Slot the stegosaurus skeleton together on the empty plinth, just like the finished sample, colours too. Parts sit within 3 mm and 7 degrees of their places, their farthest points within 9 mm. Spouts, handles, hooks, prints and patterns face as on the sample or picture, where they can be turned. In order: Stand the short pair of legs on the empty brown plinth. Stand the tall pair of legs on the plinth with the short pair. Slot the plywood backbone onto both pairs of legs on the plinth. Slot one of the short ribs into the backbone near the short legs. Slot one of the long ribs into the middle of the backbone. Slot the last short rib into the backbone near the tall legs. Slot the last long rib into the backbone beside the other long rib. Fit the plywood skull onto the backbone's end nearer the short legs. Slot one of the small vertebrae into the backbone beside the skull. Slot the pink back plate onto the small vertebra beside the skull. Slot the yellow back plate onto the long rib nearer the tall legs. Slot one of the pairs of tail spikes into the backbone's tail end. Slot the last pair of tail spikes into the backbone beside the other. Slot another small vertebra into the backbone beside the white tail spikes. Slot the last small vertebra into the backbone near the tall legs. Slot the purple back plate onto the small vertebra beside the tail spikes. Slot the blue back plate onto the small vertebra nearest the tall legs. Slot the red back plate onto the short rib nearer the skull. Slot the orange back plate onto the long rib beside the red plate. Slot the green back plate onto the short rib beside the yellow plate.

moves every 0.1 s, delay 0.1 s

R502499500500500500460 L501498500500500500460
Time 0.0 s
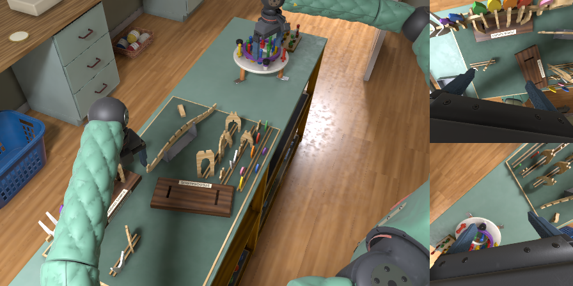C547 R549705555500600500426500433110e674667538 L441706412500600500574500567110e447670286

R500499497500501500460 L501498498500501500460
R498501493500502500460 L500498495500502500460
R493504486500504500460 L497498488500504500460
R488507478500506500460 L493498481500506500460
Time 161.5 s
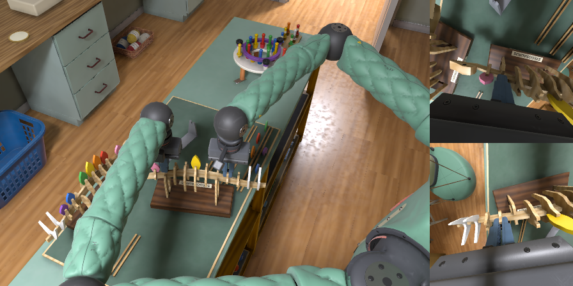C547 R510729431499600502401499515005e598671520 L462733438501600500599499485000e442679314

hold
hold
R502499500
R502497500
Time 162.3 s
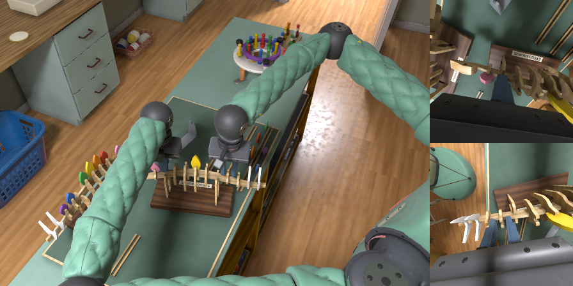C547 R511726431500600502401499515020e599669520 L462732438500600500599500485000e442678314

R511481513500504500500
R516491519500506500500
R520502527499508500500
R523511533499509500500e534509517
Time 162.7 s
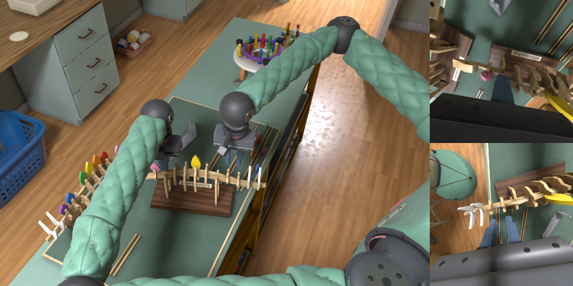C547 R516722439500600502403499523020e608668525 L462730438500600500599500485000e442678314

R526518537500510500500
R527522538500511500500
R528525540500512500500
R528526539499512500500
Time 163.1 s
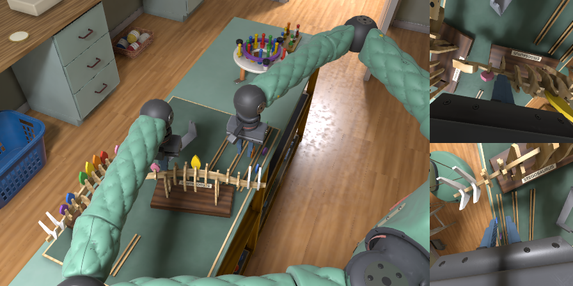C547 R527731455500600501407500538020e625673532 L462730438500600500599500485000e442678314

R529526541500512500500
R528525540500511500500e544515511
R526523538500510500500 Le500498505
R525522535500510500500
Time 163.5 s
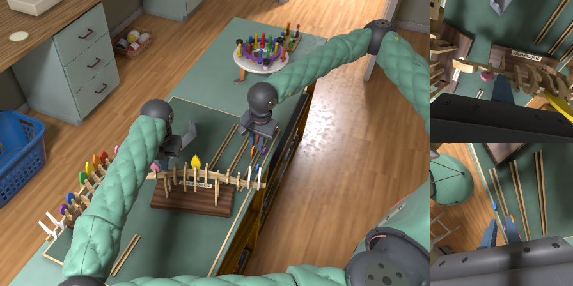C547 R538742472500600500415500552020e645679537 L462731438500600500599500485000e442677314

R522520530500509500500
R519519526500508500500
R513518519500505500500
R509516512500503500500
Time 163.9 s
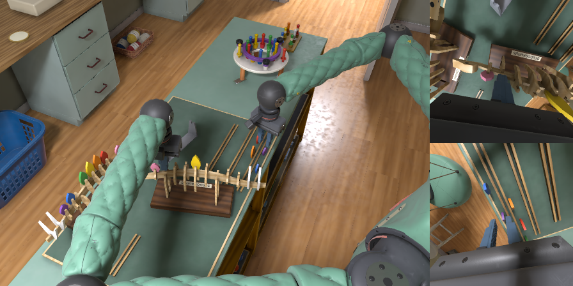C547 R545749482500600500421500561020e655683539 L462730438500600500599500485000e442677313

R505513506500502500500
R503508503
R502504501
hold
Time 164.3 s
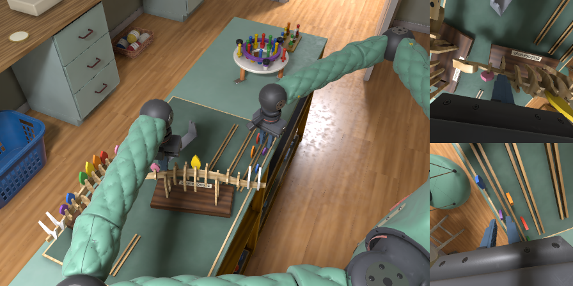C547 R546755485500600500422500563020e659686539 L462731438500600500599500485000e442677313

hold
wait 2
R501503499
R500507499
R500512500500499500500
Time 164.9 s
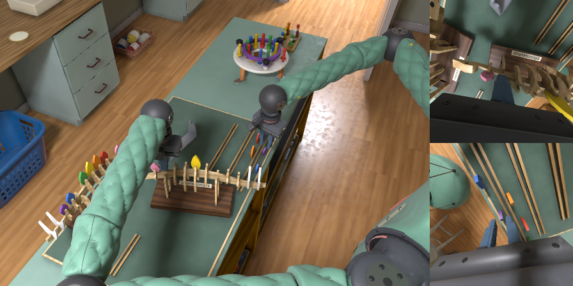C547 R546756484500600500422500563020e659687539 L462731438500600500599500485000e442677313

R501514500e497506500
R502511500
R501506500500500501500
hold
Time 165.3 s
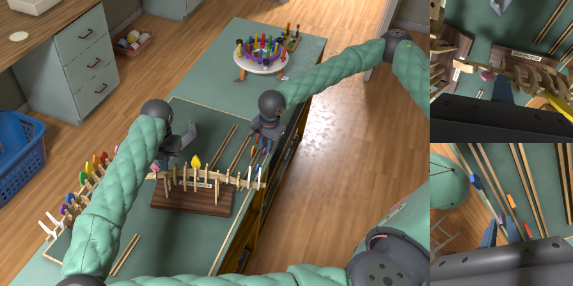C547 R546761484500600500421500562020e659688539 L462731438500600500599500485000e442676313

hold
hold
R501499499500500500480
hold
hold
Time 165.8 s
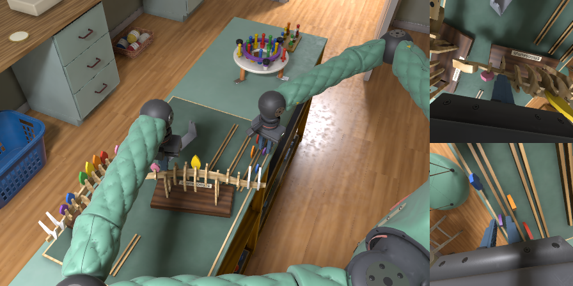C547 R546762484500600500421500562012e659689539 L462731438500600500599500485000e442676313

hold
R502496500
R502491500
R500485498500501500500
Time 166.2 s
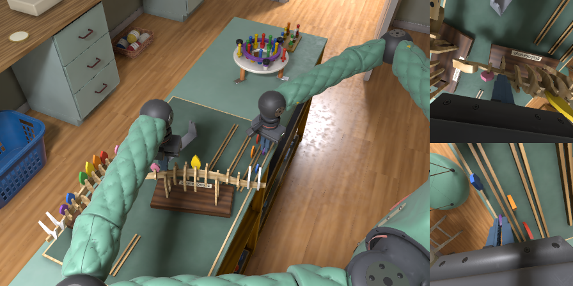C547 R546761484500600500421500562005e659689539 L462731438500600500599500485000e442676313

R497481493500504500500
R493478486500508500500
R490475479500511500500
R487473472500515500500
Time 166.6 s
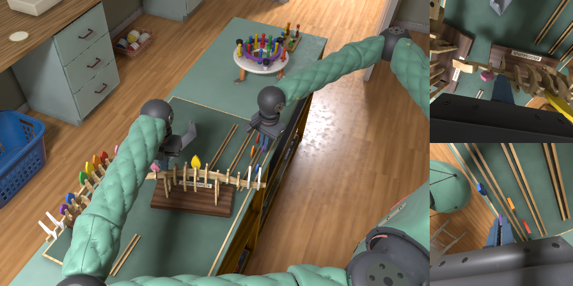C547 R544753480500600500427500568005e656686539 L462731438500600500599500485000e442676313

R484468467500518500500
R483466464499519500500
R483466464499520500500e464483494
R483465464500520500500 L502498500e500504505
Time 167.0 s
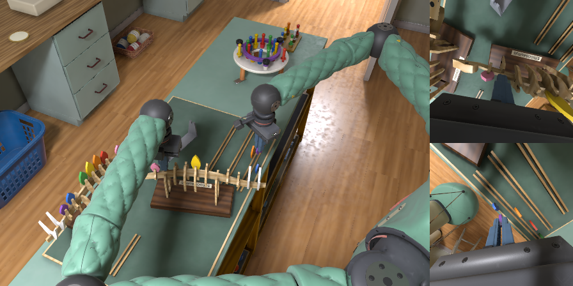C547 R536739465500600499450501586005e640679536 L462731438500600500599500485000e442676313

R483465465500520500500e463482491
R483466463500520501500e461483488 Le499507505
R482462464500521501500e460478486
R483468463500520500500e463483487
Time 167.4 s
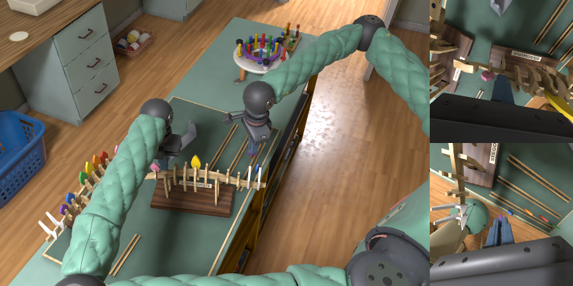C547 R530726452500600500473500596005e628672533 L462730438500600500599500485000e442676314

R483467465499519500500e464483485
R485472468499518500500e468484485
R487478473500516500500
R490487477500513501500
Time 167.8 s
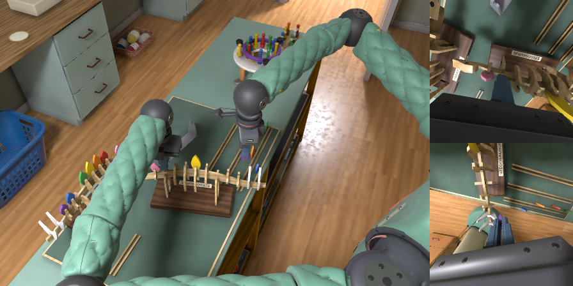C547 R522714438500600499500501600005e614663527 L462731438500600500599500485000e442677314

R492497481500510501500
R494507486500508500500
R496516490500505500500
R499517495
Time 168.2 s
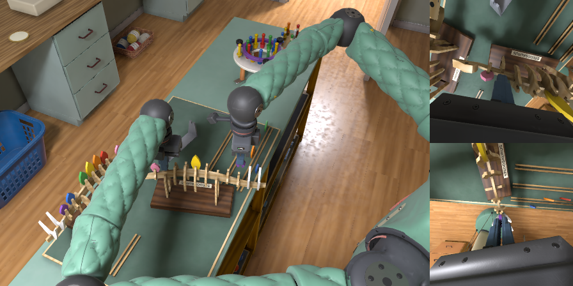C547 R519715431500600500514500599005e606660522 L462731438500600500599500485000e442677314

R501514498499501501500
R502507500
R502502500500500500500
hold
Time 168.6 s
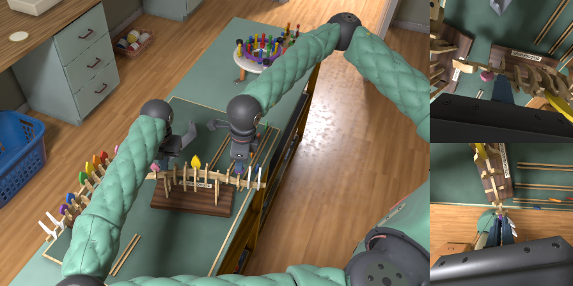C547 R518720430499600499515501599005e604664522 L463731438500600500599500485000e442677314

hold
hold
R501500500500500501500 L502502500
R501502500 L502505500
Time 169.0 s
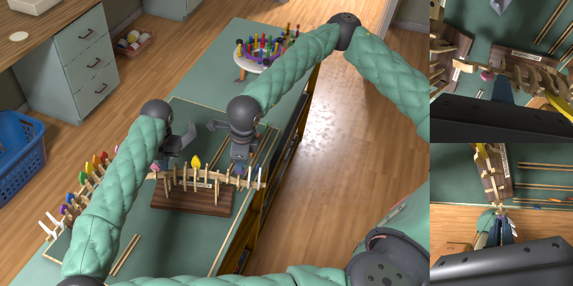C547 R518720430499600499515501599005e604664522 L462731438500600500599500485000e442677314

R501504500500500501500 L502505500
R501505500 L501503500
R501506500 L501503500
R501506499 L501502499
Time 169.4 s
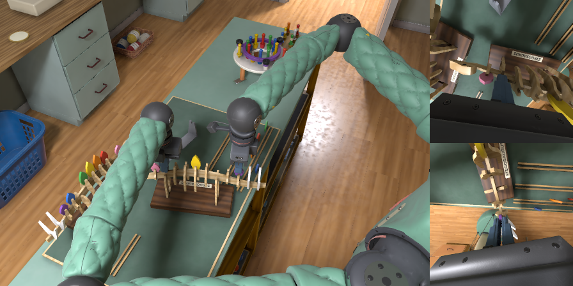C547 R518723430498600499515501599005e604665523 L463733438500600500599500485000e442678314

R502506499
R502507500501500500500
R502507500
R502508500
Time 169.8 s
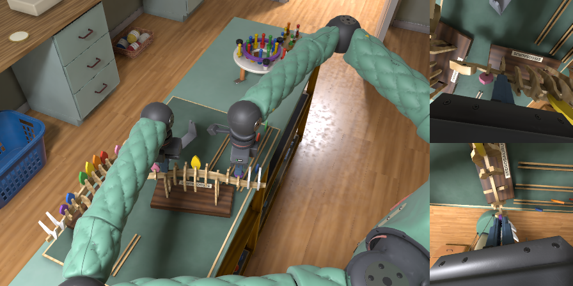C547 R518724430498600500515500599005e604666522 L463733438500600500599500485000e442678314

R502510500
R502508500
hold
L501502500
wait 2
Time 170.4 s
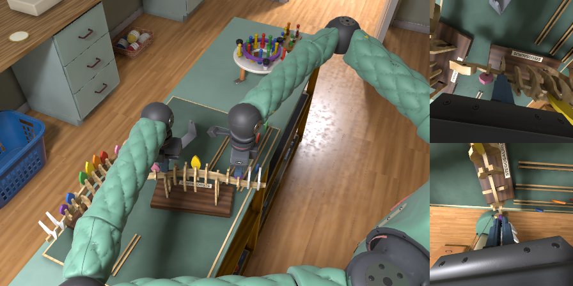C547 R518726430498600500515500599005e604667523 L463733438500600500599500485000e442678314

R502503500
R502501500500500500500
L501502500501499501500
R502500500500500500515
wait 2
R502499499
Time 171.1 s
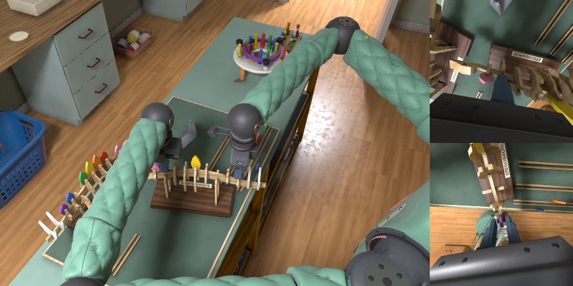C547 R518727430498600500515500599020e604667523 L463733438500600501599500486000e442678313

R502498499
R502493500 L501498500
R502487501 L501494500
R502480501500499500500 L502491500
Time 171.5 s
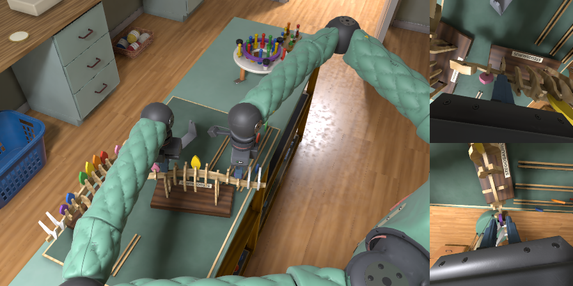C547 R519725430498600500515500599020e604667523 L462733438500600501599500486000e442678313

R504476502500496500500 L502491499
R506478506500493500500 L502494499
R507484510500490500500
R509492514500487500500 L502498500
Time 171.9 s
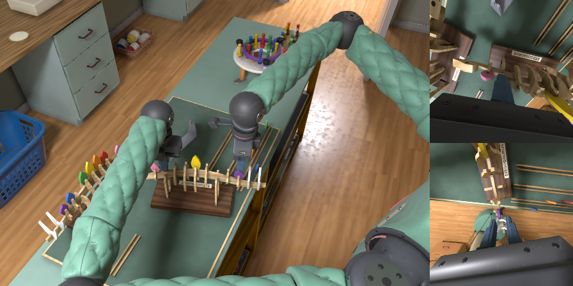C547 R520717432498600500506500600020e607663524 L463730438500600501599500486000e442677313

R510499516500484500500
R511505517500482500500e517508509
R512509518500481500500e517512509
R512511518500481500500e516514508
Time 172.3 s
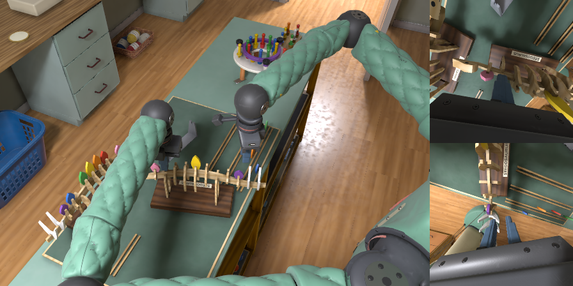C547 R523718438498600500485500599020e613664526 L463731438500600501599500486000e442677313

R512512519500481499500
R512512518500481500500
R512511519500480500500
R513511519501480500500
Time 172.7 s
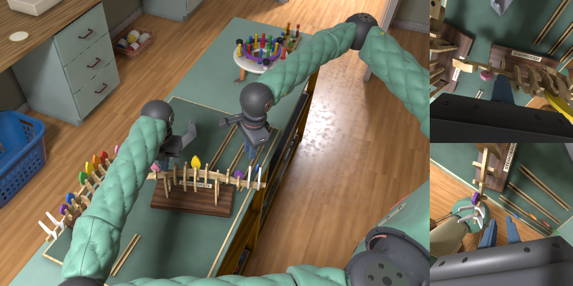C547 R528724447499600499455500589020e623670531 L463731438500600501599500486000e442677313

R513512519501481499500
R512512519500481500500
R511513518500481500500
R512517518500481500500
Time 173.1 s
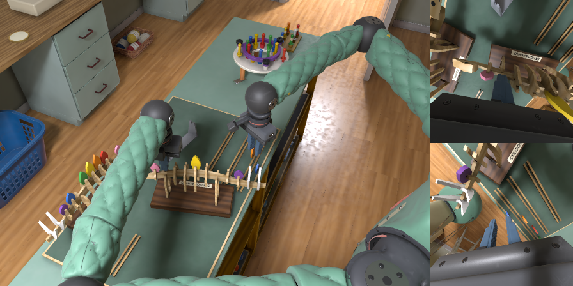C547 R532728454499600499434500576020e629673533 L463730438500600501599500486000e442677313

R512520516500482500500
R510522515501485500500
R509525513501487500500
R507527510500490500500e509515502
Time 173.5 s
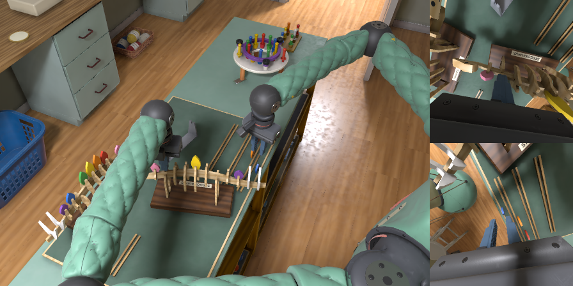C547 R536737461500600500418500558020e637679536 L463730438500600501599500486000e442677313

R505527507500492500500
R503527505500495500500
R503524503500497500500
R502516501
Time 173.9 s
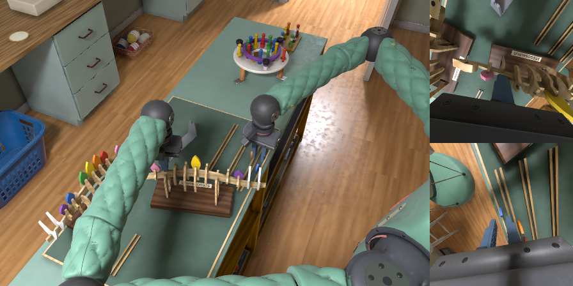C547 R538750464500600500413500549020e640686537 L463730438500600501599500486000e442677313

R502510500
hold
R501500500
hold
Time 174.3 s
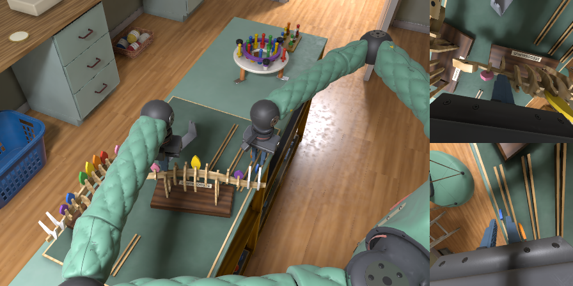C547 R538753464500600500413500548020e640688537 L463730438500600501599500486000e442677313

hold
R502503500
R502509500
R501515500
R501517500
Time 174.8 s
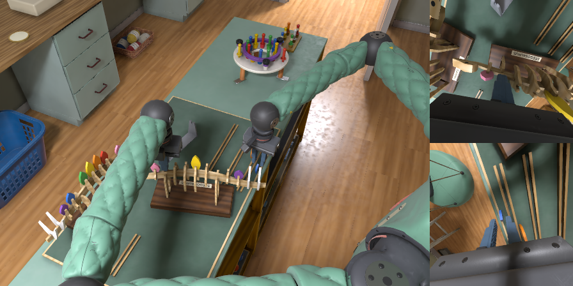C547 R538757464500600500413500549020e640690536 L463730438500600501599500486000e442677313

R501514499
R501509499
hold
hold
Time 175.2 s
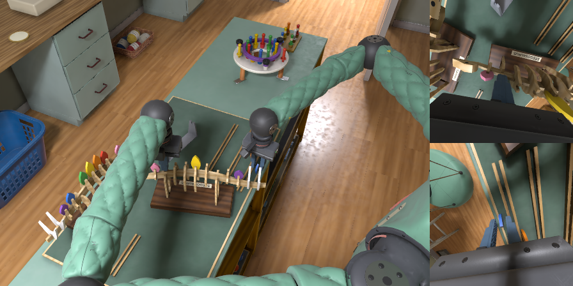C547 R538762464500600500413500549020e640692536 L463731438500600501599500486000e442677313

R502499500500499500480
hold
R501499500
hold
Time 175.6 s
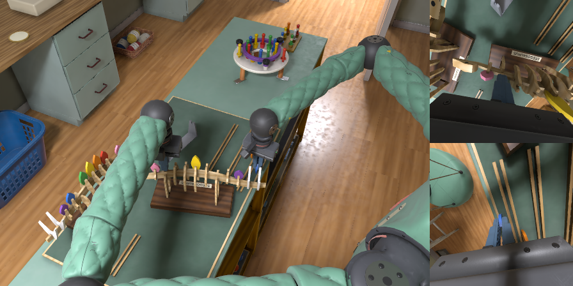C547 R538762464500600500412500548006e640692536 L463730438500600501599500486000e442677313

R501498500
R501493500
R501487499500501500500
R500480497500503500500e496491500
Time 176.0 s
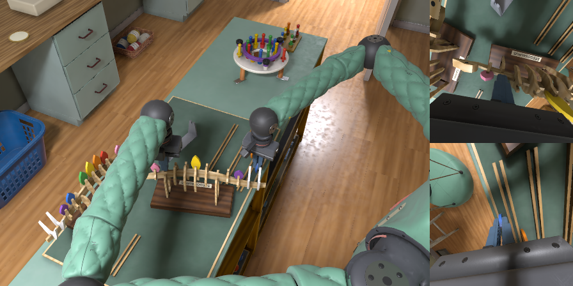C547 R538760464500600500412500548005e640692536 L463731438500600501599500486000e442677313

R498476495500505500500e492487499
R493474491500509500500
R489474486500514500500
R487474483500517500500
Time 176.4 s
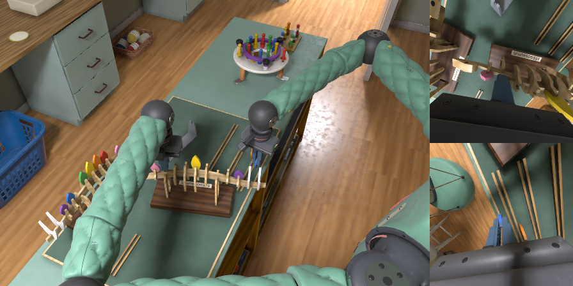C547 R535750460500600500419500559005e636686535 L463730438500600501599500486000e442678313

R487474482500519500500
R486473482500519501500
R486473482500519501500
R486474482500519500500
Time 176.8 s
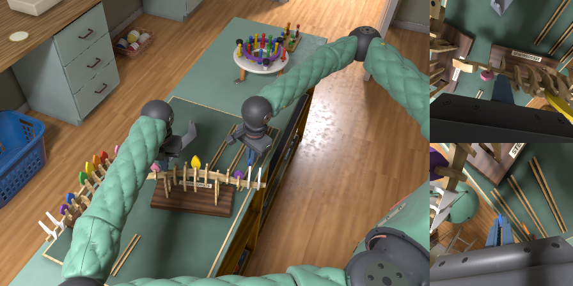C547 R530740454500600500435500576005e628682534 L463731438500600501599500486000e442677313

R486473481500520500500
R486473481500519500500
R486473481500519501500
R486474482500519501500
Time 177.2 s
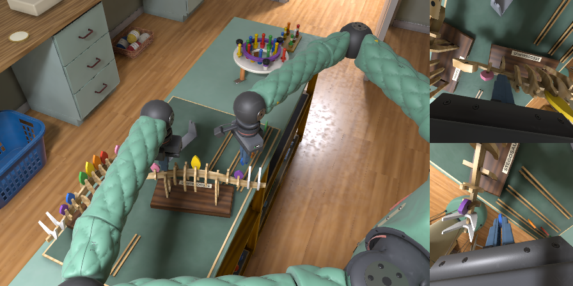C547 R522729445500600500462500592005e616675529 L463731438500600501599500486000e442677313

R486473482500520500500e478484490
R486473481500519500500
R486473482500519500500
R487476483500518500500
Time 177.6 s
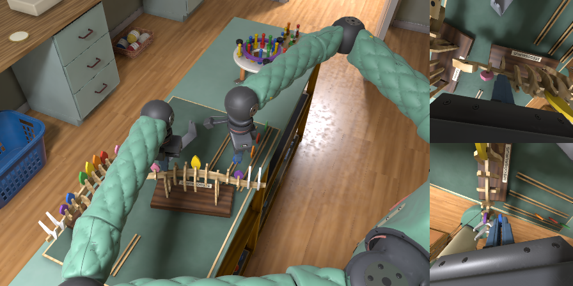C547 R517719439500600500485500599005e609669526 L463731438500600501599500486000e442678313

R488479484500517501500
R490486486500514501500
R493494489500511500500
R495505493500508500500
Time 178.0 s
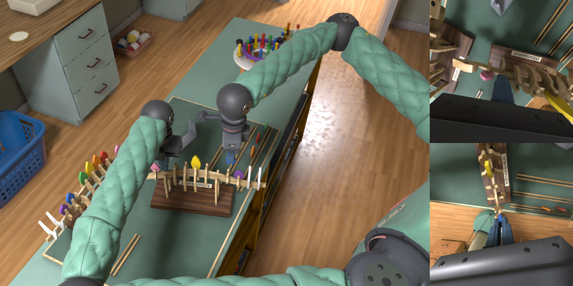C547 R512713432500600501508500600005e602663521 L463730438500600501599500486000e442678313

R498512496500505500500
R500513498
R501509499
R502504499500500501500
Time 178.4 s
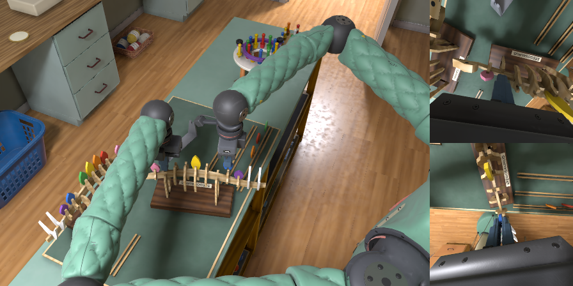C547 R510717431500600501514499599005e599665520 L463731438500600501599500486000e442678313

R502500500
hold
hold
R501500500 L501502500499500500500
R501501500 L501505500
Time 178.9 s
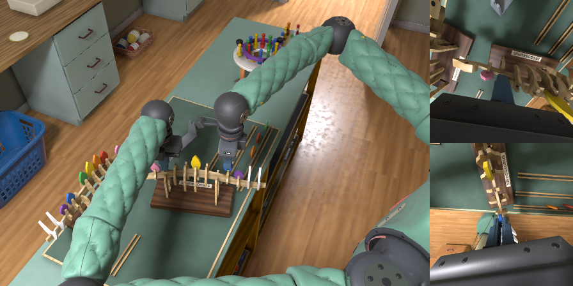C547 R510718431499600501514500599005e599666520 L463730438500600501599500486000e442678313

R501504500 L501506501
R501505500 L501504500
R502506500 L501503500
R502505500500500500500 L501502499
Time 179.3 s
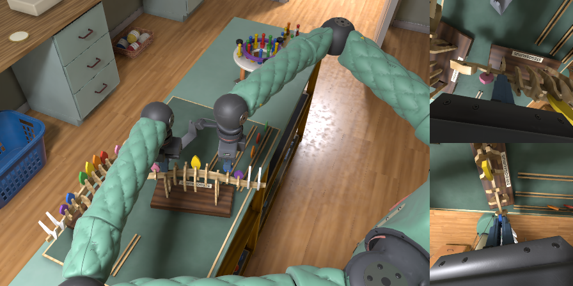C547 R510720431500600500514500599005e599667520 L462733438500600500599500486000e442679314

R502506500
R501507500
R501507500
R502507500
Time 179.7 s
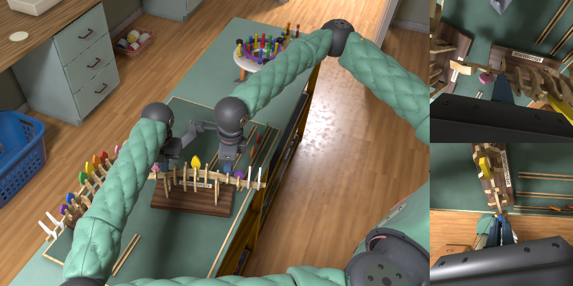C547 R510722431499600500514500599005e599668520 L462733438500600500599500486000e442679314

R502506500
R501506500
hold
hold
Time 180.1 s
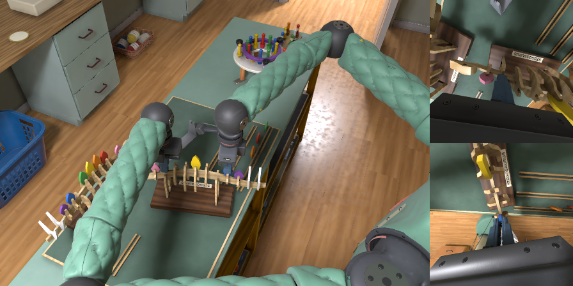C547 R511724431500600500514500599005e599669520 L462733438500600500599500486000e442679314

R502502500
R502500500
hold
R503500499500500500515
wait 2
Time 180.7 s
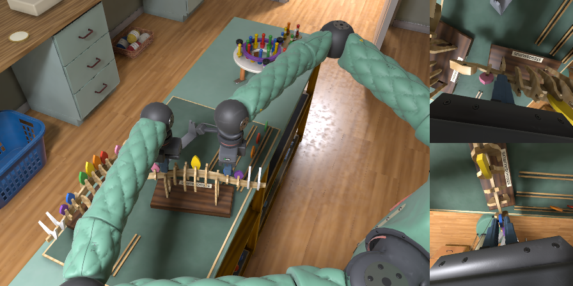C547 R511725431499600500514500599020e599670520 L462733438500600500599500486000e442679314

hold
R501498500 L501501500
R501493500 L501497500
R502486501 L501491498e500496503
R503479503500499500500 L498482492
